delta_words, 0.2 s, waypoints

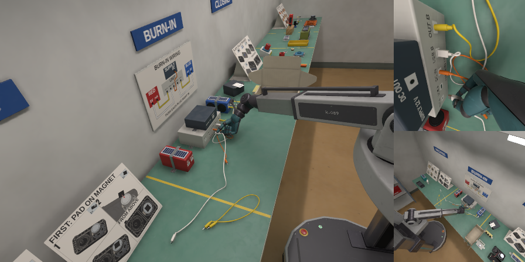R 15 712 963, -89 10 -44, 8 99 7, 0, tips 16 43 122, 17 61 122, 7 33 71, -8 29 64, -17 31 56. Base. Camera 785, -9 58 81, 99 15 0

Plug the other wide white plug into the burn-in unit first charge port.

R down 13 away 6 tipnear 1 tipleft 1t503512495i501489497m500499498r500500499l501500501
